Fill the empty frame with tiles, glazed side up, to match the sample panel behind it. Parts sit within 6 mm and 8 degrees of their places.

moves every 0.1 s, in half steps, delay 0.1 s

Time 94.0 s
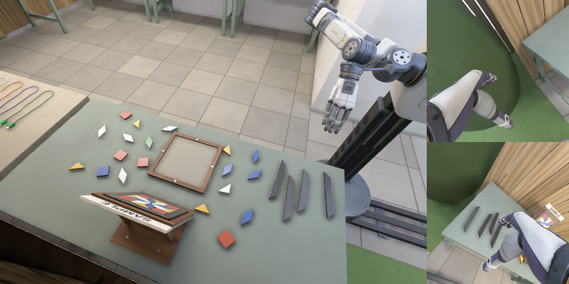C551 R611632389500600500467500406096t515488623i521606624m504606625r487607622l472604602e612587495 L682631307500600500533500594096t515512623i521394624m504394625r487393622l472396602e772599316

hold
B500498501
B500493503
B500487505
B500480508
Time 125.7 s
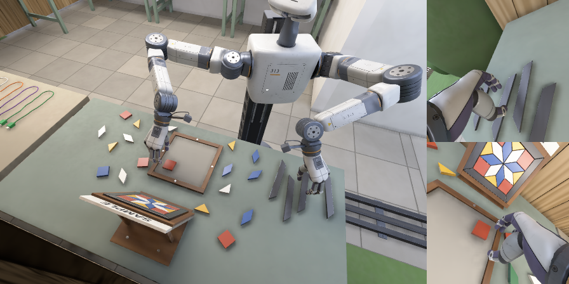C551 R449682384500600500459500409053t515513624i524581626m506581625r490540566l479539559e439621485 L587678348500600500460500592042t515482624i524424625m506424625r490459566l479461560e653600398

B499501435
B500500430
B501500426
B500500425
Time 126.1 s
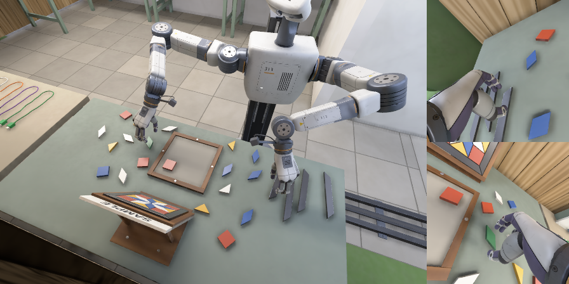C551 R431682413500600499442499419053t515513624i524581626m506581625r490540566l479539559e441621512 L559678349500600500479500598042t515482624i524424625m506424625r490459566l479461560e634600386

B500500424
B500500428
B500501434
B500501441
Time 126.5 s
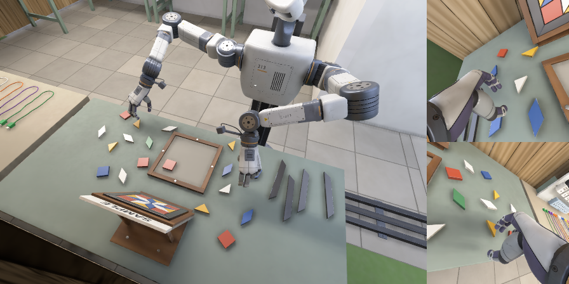C551 R417682447500600499425500434053t515513624i524581626m506581625r490540566l479539559e449621542 L528678357500600500501500600042t515482624i524424625m506424625r490459566l479461560e609600376

B500500449
B500500459
B500500471
B500500485
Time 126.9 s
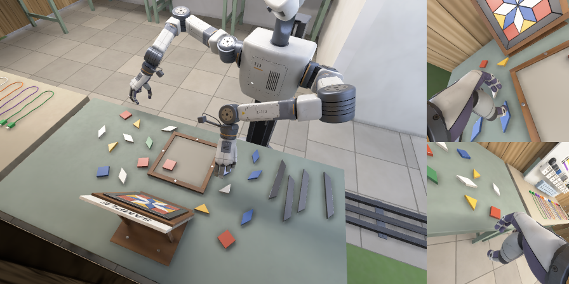C551 R413682471500600499416500445053t515513624i524581626m506581625r490540566l479539559e459621561 L509678365500600500516500599042t515482624i524424625m506424625r490459566l479461560e591600372

hold
hold
hold
hold
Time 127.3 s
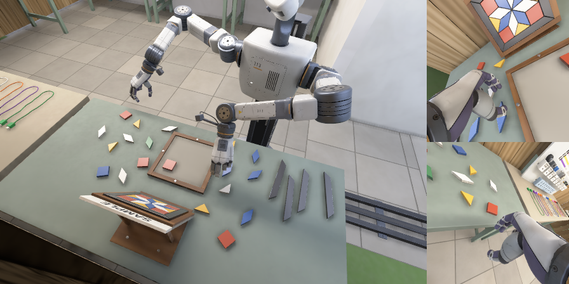C551 R413682473500600500416500446053t515513624i524581626m506581625r490540566l479539559e461621564 L508678366500600500517500599042t515482624i524424625m506424625r490459566l479461560e588600372

hold
L499500499
L493496493499500501500
L482486484497498503500
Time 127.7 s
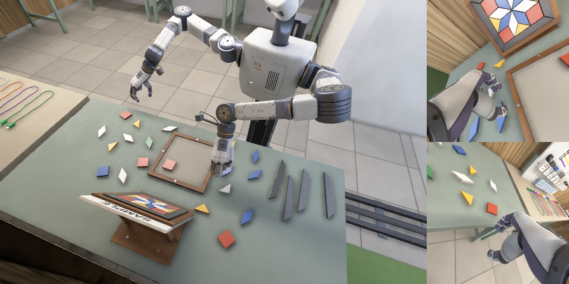C551 R413682473500600500416500447053t515513624i524581626m506581625r490540566l479539559e461621564 L507678366500600500517500599042t515482624i524424625m506424625r490459566l479461560e588600372

L467476473494496503500e486510502
L456466462493494504500e477518502
L449460452491492505500e474522502
L447452443493490507500e472522505
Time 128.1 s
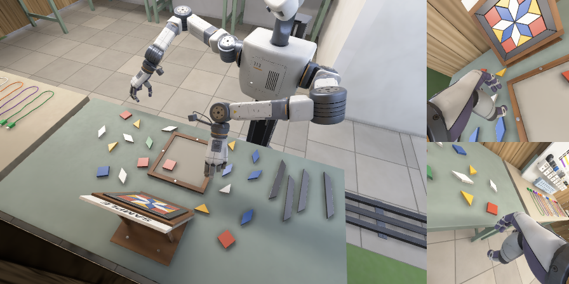C551 R413682473500600500416500447053t515513624i524581626m506581625r490540566l479539559e461622564 L500673360497600496514504599042t515482624i524424625m506424625r490459566l479461560e585602372

L451450436493486507500e470524506
L457450433494484505500e466528507
L467454432497482503500e464530509
L478464433499480501500e463532510
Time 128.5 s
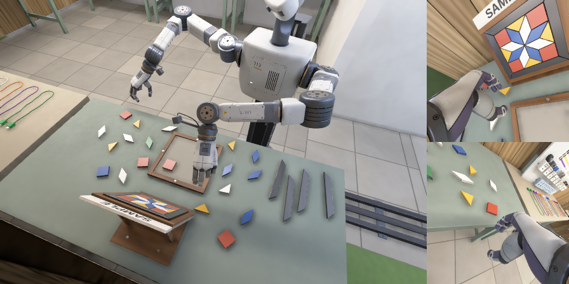C551 R413682473500600500416500447053t515513624i524581626m506581625r490540566l479539559e461621564 L490662347494599492504509600042t515482624i524424625m506424625r490459566l479461560e578607373

L490472433501478501500e469530510
L501482439504478499500e470528512
L510492447507480496500e470526512
L514502457507482496500e474526510
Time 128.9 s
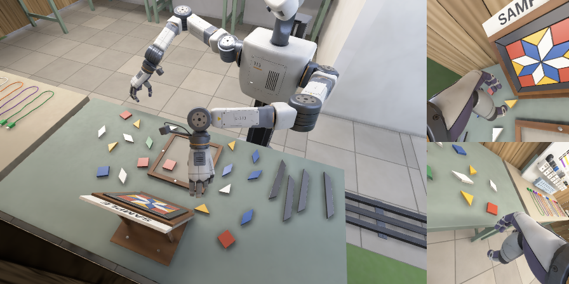C551 R413682473500600500415500447053t515513624i524581626m506581625r490540566l479539559e461621564 L489657334496600494488506599042t515482624i524424625m506424625r490459566l479461560e571613376

L517506465507484496500e481520509
L515508475507486496500e485516511
L512506483506490497500e488510508
L507504493e494506503
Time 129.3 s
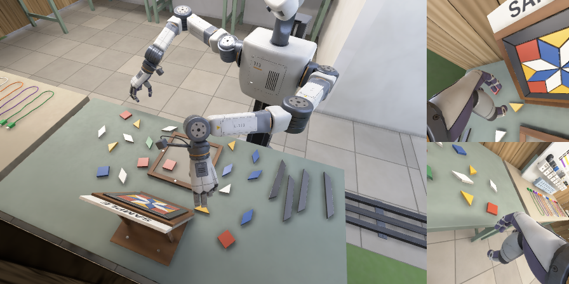C551 R413682473500600500416500447053t515513624i524581626m506581625r490540566l479539559e461621564 L492658327500600499478501598042t515482624i524424625m506424625r490459566l479461560e567617378

hold
L501500499
hold
hold
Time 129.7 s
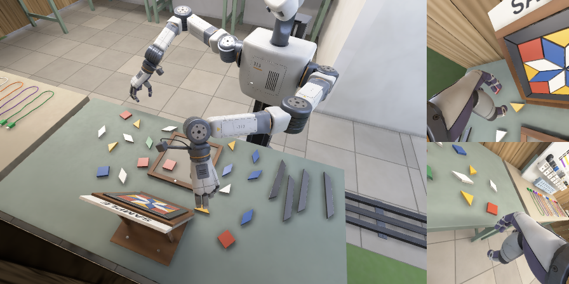C551 R413682473500600500416500447053t515513624i524581626m506581625r490540566l479539559e461622564 L493659327500600500477500597042t515482624i524424625m506424625r490459566l479461560e566618378

R499494487500504500500t500502500i500498500m500498500 L507506499
R498488469500510500500t500505500i500495500m500495500 L517512495
R496486440500518500500 L530528488
R496492416500528500500t500505500i500495500m500495500 L537544484
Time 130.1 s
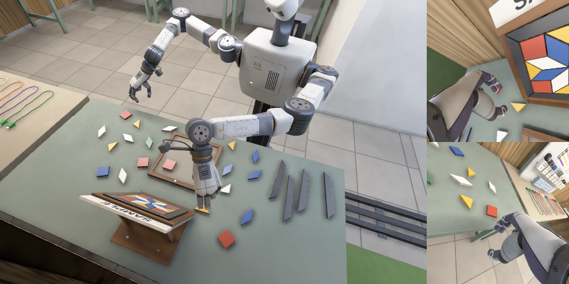C551 R412681469500600500413500451047t515515624i524578626m506578625r490540566l479539559e459623562 L495660326500600500477500597042t515482624i524424625m506424625r490459566l479461560e568618377

R495502389500536500500t500504500i500495500m500496500 L527568488
R493510375500540500500t500504500m500496500 L506586497
R493520384501538499500t500501500i500499500m500500501 L479586506
R493528402503532500500t500505499i500497499m500498499r500500499l500501499 L463572513
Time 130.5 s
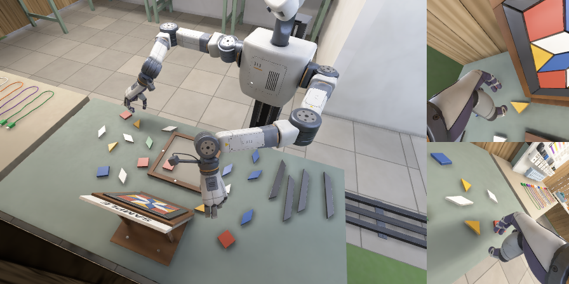C551 R411681447500600499404500474037t515520625i524572626m506573625r490540566l479539559e444633541 L499675324500600500477500597042t515482624i524424625m506424625r490459566l479461560e574625372

R497528432501522501500t500500499i500499500m500500501r500501500l500500501e476530410 L466550513
R500522459500514503500t500504499i500497499m500498499l501500500 L478532509
R501510480t501507499i500496499m500496499r500501498l500500498 L491514505
R500504494500502500500t501510498i499495499m500495498r500500497l501500497 L497504503500500500500
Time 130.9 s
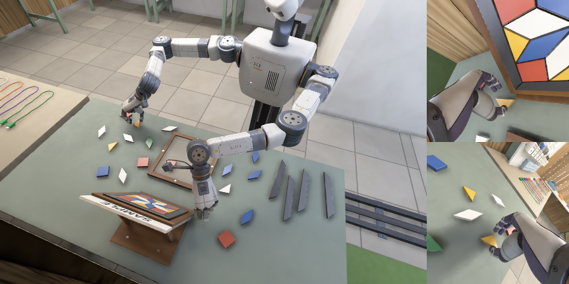C551 R410686434500600500401500488033t515523624i524570625m506572625r490541566l479539559e438640522 L493685327500600500477500597042t515482624i524424625m506424625r490459566l479461560e568632376

Rt500497501i500503501m500501501r500499501l500500501 L500500500
Rt499494501i500504501r500500502l500500502
R500500500t499493502r500500502
hold
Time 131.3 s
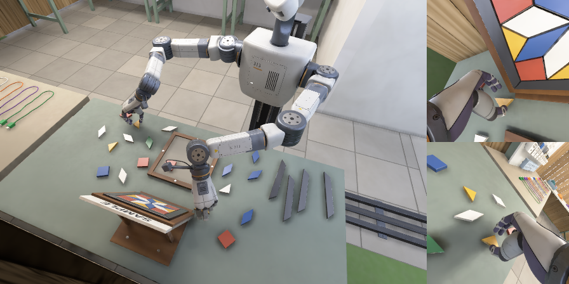C551 R410686434500600500401500489033t515524624i524571625m506571625r490540566l479539559e438641520 L493685327500600500477500597042t515482624i524424625m506424625r490459566l479461560e567632376

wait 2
R500504500 L499506499
R500508500 L499514499
R500516500 L500524500
R500520500 L500528500
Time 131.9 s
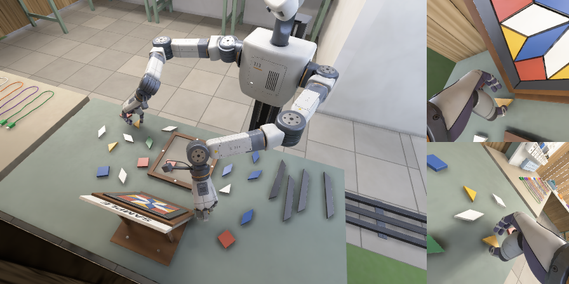C551 R410687434500600500401500489035t515522625i524571625m506572625r490540566l478539559e438641520 L493686326500600500477500597042t515482624i524424625m506424625r490459566l479461560e567633377

R500518500 L500524500
R500510500 L499514501
L501504499
L503500494
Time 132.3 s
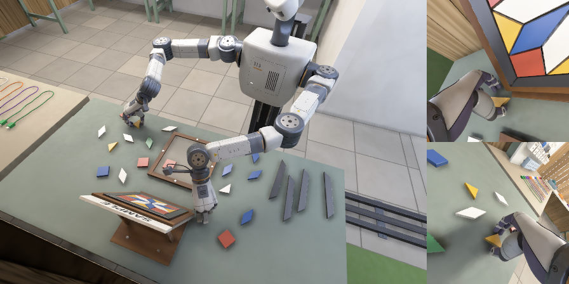C551 R410690434500600500401500488035t515522625i524571625m506572625r490540566l478539559e438642520 L493690326500600500477500597042t515482624i524424625m506424625r490459566l479461560e566635377

L505500490e501494499
L506500489e503494497
R499500501 L506498489e500498497
L504500493e501496499
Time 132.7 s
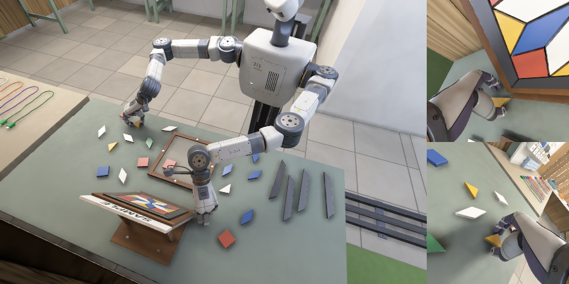C551 R410691434500600500401500488035t515522625i524571625m506572625r490540566l478539559e438642520 L494691325500600500477500597042t515482624i524424625m506424625r490459566l479461560e567635377

Le501498499
L501502499
hold
hold
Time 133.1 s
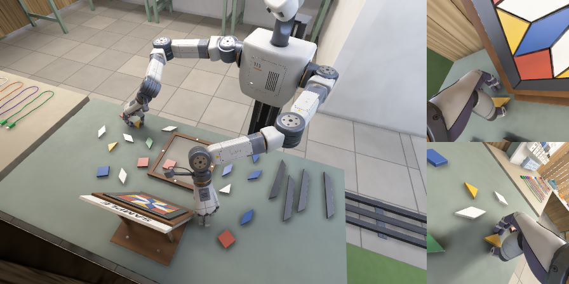C551 R410691434500600500401500488034t515522625i524571625m506572625r490540566l478539559e438643521 L494691324500600500477500597042t515482624i524424625m506424625r490459566l479461560e567635376

hold
hold
Rt500507500i500496500m500495500 L500480500t500497500i500502500m500501500
L500462500t500493499i500504499m500504499r500500498l500500498
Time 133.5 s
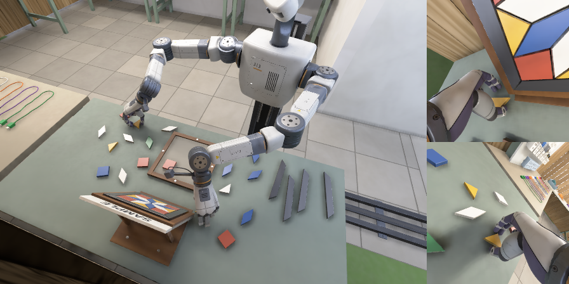C551 R410690434500600500401500488035t515522625i524571625m506572625r490540566l478539559e438642521 L494691324500600500477500597042t515482624i524424625m506424625r490459566l479461560e567635376

Rt500507500i500496500m500494500 L504458499500502500500t500498500i500501500m500501500r499500500l501500500
Rt500506500i500495500m500494500 L511468498500504500500t500501500
Rt500505500m500494500 L523480495500510500500t500503501r500500501l500500501
Rt500502499i500499500m500499499 L531486493500516500500
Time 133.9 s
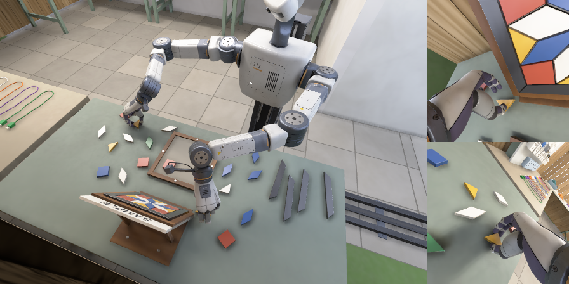C551 R410690434500600500401500488023t515529625i524567625m506565626r490540566l478539559e438642521 L495683324500600500478500598037t515478624i524426625m506426625r490460566l479461559e569631375

Rt501507498i500499500m500498499 L536492494500522500500
Rt501511497i499497499m500496498r500500497l501500498 L533496497500528500500
Rt501513496i499495498m500494497 L523500504501530499500
R500498500r500500497l501501497 L510500507501530501500e540496482
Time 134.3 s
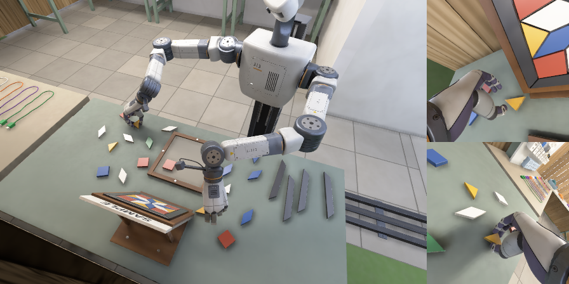C551 R410690434500600500401500488020t515530625i524566626m506565626r490540565l479539559e438642521 L502682323500600499493501600039t515480625i524426625m506426625r490459566l479461560e581629368

R500482500i499494499m500493498r500500497l501500497 L492504512501528501500e524494491
R501462499i499494499l501500498 L481506515500528500500
R512454495500496500500r500500497l500500498 L474510519500526500500
R526458487500488500500 L471512519500520500500
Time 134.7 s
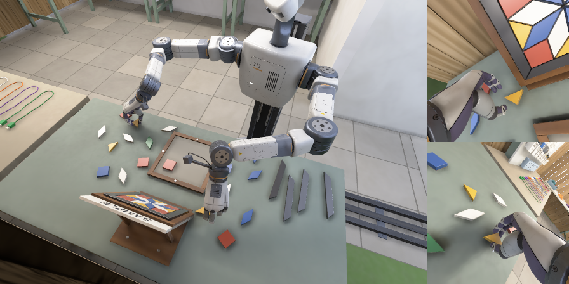C551 R410687434500600500401500489019t515531624i524566626m507564626r490540561l479539555e438642521 L501682325500600500513500599039t515480625i524426625m506426625r490459566l479461560e587629366

R549468473500478500500r500501497l500500498 L477514513500514500500
R572478463500468500500 L484510507
R595488452500458500500r500501497l500501498 L493506501
R612494444500450500500 L499502501500502500500
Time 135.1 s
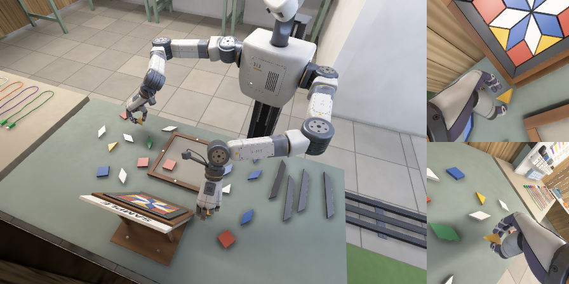C551 R420680429500600500403500475019t515531624i524566625m507564626r490541558l479539553e437641519 L497684328500600500524500597039t515480625i524426625m506426625r490459566l479461560e585630366

R619500440500446500500e496506460
R621500439499446499500r500501499l500501499
R618500439500446497500
R618502442500446497500
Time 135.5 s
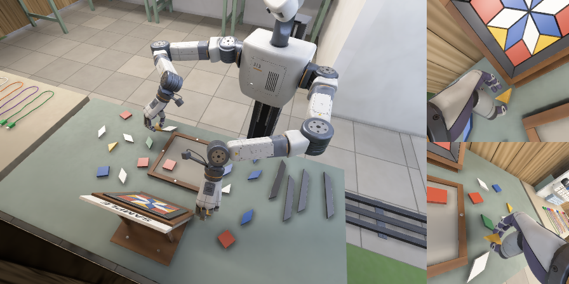C551 R443679417499600500419499442019t515531624i524566625m507564626r490542557l478541552e437642511 L496685328500600500525500597039t515480625i524426625m506426625r490459566l479461560e585631366

R619504440500446500500
R615508442500448500500e505512429
R602514448499454499500
R584516458499462499500
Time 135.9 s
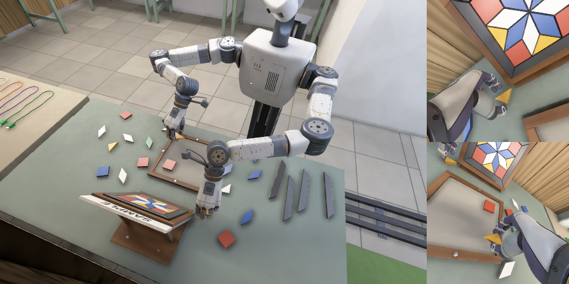C551 R467680405500600500447500415019t515531624i524566625m507564626r490542556l478541551e437646496 L496685328500600500525500597039t515480625i524426625m506426625r490459566l479461560e585631366

R559518472499474499500
R537514481500484500500
R516508491500492500500
hold
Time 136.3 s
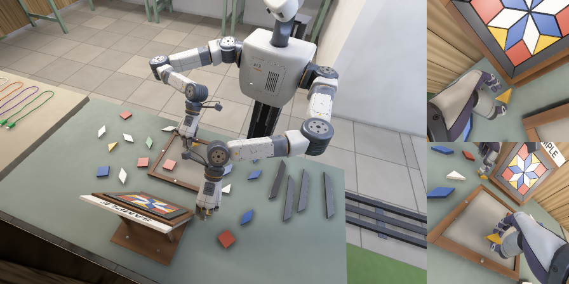C551 R481683398500600500465500406019t515531624i524566625m507564626r490542556l478541551e439649487 L496685328500600500525500597039t515480625i524426625m506426625r490459566l479461560e585631366

R500502500
hold
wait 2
R501502504497498500500 L499508499501498501500
R501502507496496498500 L499516499501496501500
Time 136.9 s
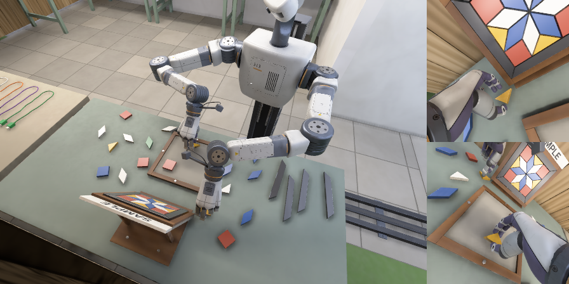C551 R481684398500600500466500406019t515531624i524566625m507564626r490542556l478541551e439649487 L496685328500600500525500597039t515480625i524426625m506426625r490459566l479461560e585631366

R500504508 L497524500
R498506504 L497526500
R500516500499500501500 L500522500
R500522500t500511497r499501499 L501512499
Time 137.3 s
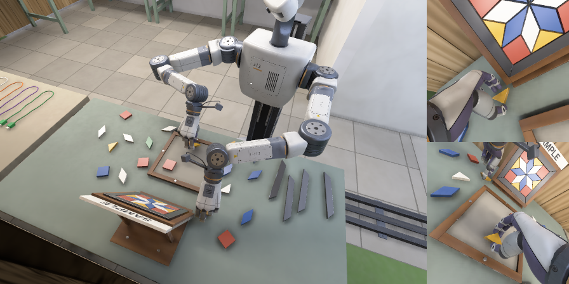C551 R482685399501600498468498405019t515531624i524566625m507564626r490542556l478541551e439650489 L496689328500600500523500597039t515480625i524426625m506426625r490459566l479461560e584633367

R500520500
R500512500 L500502500
R500506500
hold
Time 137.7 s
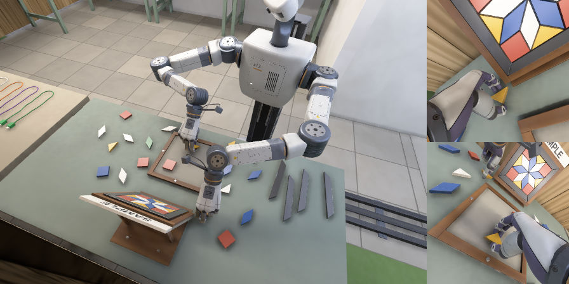C551 R482688399500600497468498405019t515531624i524566625m507564626r490543556l478541551e439651490 L496690328500600500523500597039t515480625i524426625m506426625r490459566l479461560e584634367

hold
Rt500505499i500497499m500497499 Lt500494500i500505500m500505500
Rt501500500i500499500m500499500
Rt500498500i500502500m500502500 Lt500494500i500505500m500505500
Rt500496500i500504500m500504500 Lt500495500i500505500m500505500
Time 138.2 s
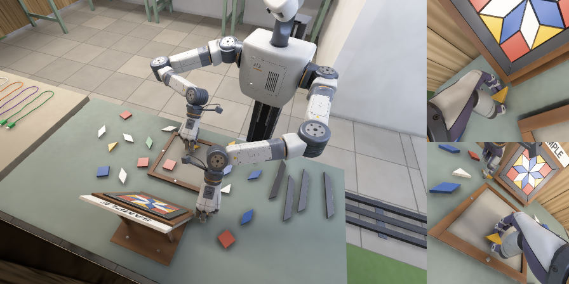C551 R482688399500600497468498405020t515530624i524566626m507565626r490543556l478541551e439651490 L496691328500600500523500597032t515476625i524429625m506429625r490459566l479461560e584634367

Rt500489500i500511500m500511499r500499502l500499502 Lt500495500i500505500m500505500
Rt500480500i500518499m500518499r501497503l501497503 Lt500498500i500501500m500501500
Rt500479500i500511500m500513500r500498506l501498505 Lt500494498i499502499m500501499r500500499l500500499
Rt500482499i500504500m500506500r500499504 Lt501489497i499504499m500503498r500500497l500500497
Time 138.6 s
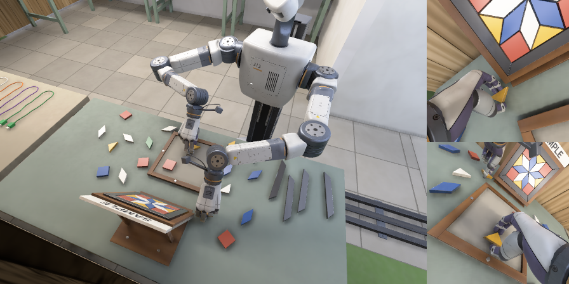C551 R482689399500600497468498405040t515522624i524577626m507576625r490541558l478540553e439651490 L496690328500600500523500597027t515475625i524432626m506432626r490459566l479461560e584634367

Rt500485499 Lt501487497i499505499m500505498l501500497
Rm500499500r500500502l500500502 Lr500500497
R503496503t499486500r500500502 L501490501t501488497i500506498m500506498r500500497l501499498
R501488504r500500502l500500502 L501470501l501499498
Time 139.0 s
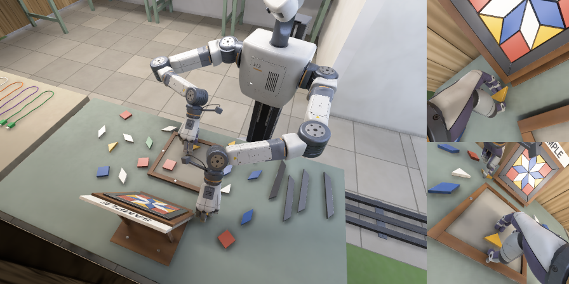C551 R481689398500600497468497405052t516514623i524581626m507582625r490540562l479539556e439651490 L496691327500600500523500597026t515473624i523432626m506432625r490460563l479461557e584634367

R497474508500496500500r500500502 L501456504r500500497l500500498
R485464514500492500500r500500502l501500502e498490510 L501452510i499506499r500500497l500500498e501470499
R465462521500486500500t500496501r500500502e487468545 L501460521
R442470532501478499500t500507501 L500470533r500499497l500499498
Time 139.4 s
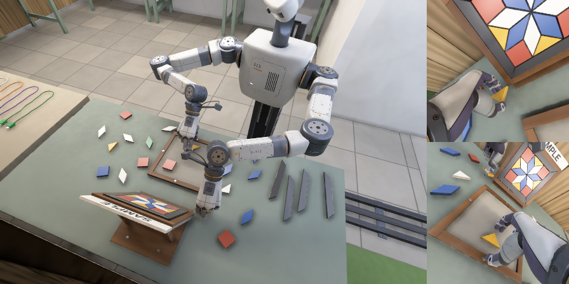C551 R480684400500600498470498405063t515503623i524581626m507581625r490540565l478539559e439650491 L496684328499600500523500597025t515473624i524432625m506432625r490460560l479460554e585630366

R418478544500470500500t500510501 L496482542
R403492555500462500500t500509500 L488494552501502499500
R390498561500458500500 L481498556501504499500r499499499l500499499
R389502563501456499500 L475500556
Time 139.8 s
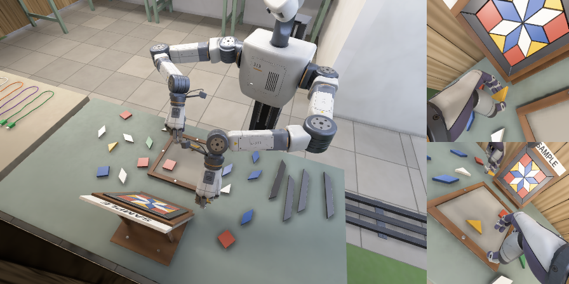C551 R465680408500600498490498400056t515511624i524581626m507581625r490540566l479539560e437643510 L495679337500600500524500597025t515473624i524432625m506432625r491459557l479459552e585627367

R388500561500456500500 L471500554500504500500
R392500560500456500500 L467500553500504500500
R390500561501456501500 L464502550500504500500
R390500561501454501500 L460502548500504500500
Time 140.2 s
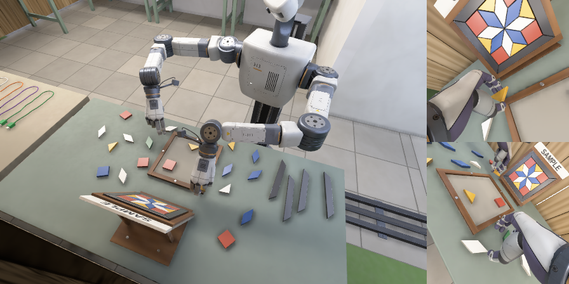C551 R443680421501600499521499402054t515512624i524581626m507581625r490540566l479539560e439640526 L490679348500600500526500596025t515473624i524432625m506432625r490458556l478458551e580627369

R392500560501454501500 L459500547500504500500
R390500561501454501500e495500480 L459500544500506500500e461492523
R390504561501456501500e493500466 L459502544e461496526
R390508561501456501500 L458504542500504500500e457504527
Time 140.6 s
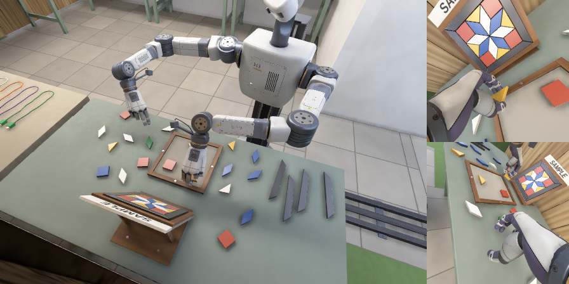C551 R420680434501600500550499413054t515512624i524581626m507581625r490540566l479539560e439640526 L482680358500600500529500596025t515473624i524432625m506432625r490458556l478458551e573627373

R398518557501458501500 L459510541500504500500e459512527
R411526548501462501500 L463516534500504500500e467526523
R435528536503472503500 L472518526e474530519
R458524523503480503500 L482516516500502500500
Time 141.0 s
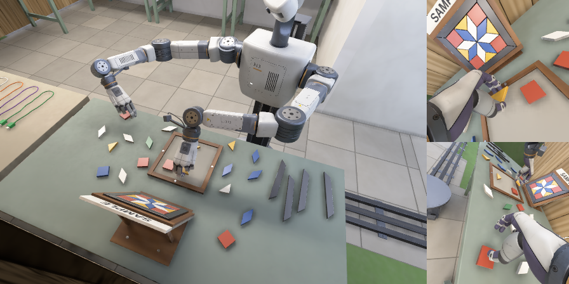C551 R399683445501600499573498431054t515512624i524581626m507581625r490540566l479539560e437641514 L473681366500600500532500595025t515473624i524432625m506432625r490458556l478458551e565630378

R477518513 L493512510
L497506503
R499504501501498501500
R500502500
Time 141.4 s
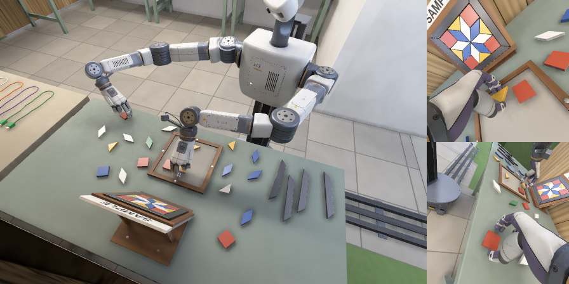C551 R393686449500600500578499438054t515512624i524581626m507581625r490540566l479539560e436642507 L471684368500600500533500594025t515473624i524432625m506432625r490458556l478458551e562632380

hold
hold
hold
R500502500 L501502501501500501500
R501508499501500501500 L501508501501500504500
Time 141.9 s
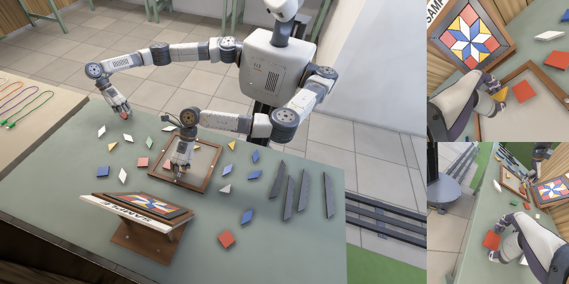C551 R393687449500600500579500438054t515512624i524581626m507581625r490540566l479539560e436642507 L471684368500600500533500594025t515473624i524432625m506432625r490458556l478458551e562633380

R501516499 L501518501
R500520500 L500524500
R499518501 L499520501
R499510499 L499512501
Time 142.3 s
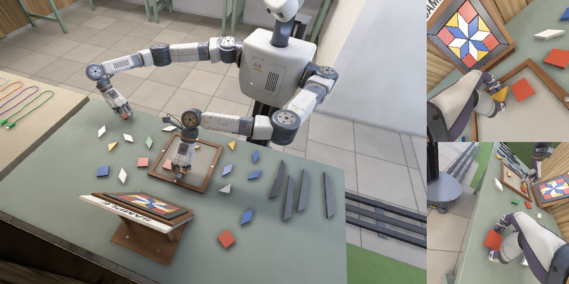C551 R393689449499600501579501438054t515512624i524581626m507581625r490540566l479539560e436643507 L471687368498600501533500594025t515473624i524432625m506432625r490458556l478458551e563635379

L500506500
R500502500
hold
hold
